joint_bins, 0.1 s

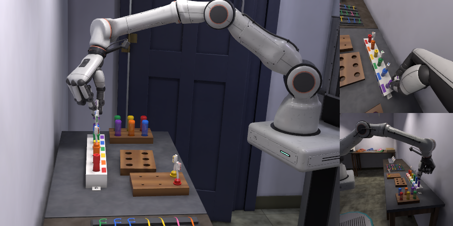R joints 36 50 58 11 81 -91, 693 -305 140, -18 13 -98, 90 41 -11, 0, tips 22 47 177, 24 70 177, 9 64 89, -15 61 79, -31 59 72. Torso joints 488. Base. Camera 1148 1167 588, -43 -86 -28, -90 44 6

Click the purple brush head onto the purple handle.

128 128 129 129 127 128 0 128 128 128 128 128 128 128 128 128 128 128 128 128 128 128 128 128 128 128
